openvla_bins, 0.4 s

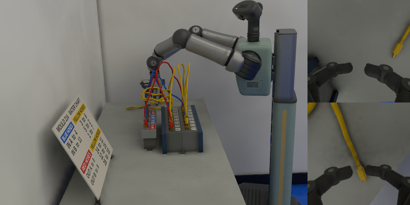R 29 -14 2397, 13 92 38, -40 -31 87, 18, tips 0 -19 129, 23 103 129, 0 17 131, -23 102 129. L 29 -4 2167, 14 97 22, 32 -25 91, 17, tips 0 18 129, 23 -102 129, 0 -17 131, -23 -102 130. Base. Camera 726, -5 -95 -30

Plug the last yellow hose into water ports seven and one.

129 149 134 128 128 128 36 128 128 128 128 128 128 128 128 128 128 128 128 128 128 128 128 128 128 35 128 128 128 128 128 128 128 128 128 128 128 128 128 128 128
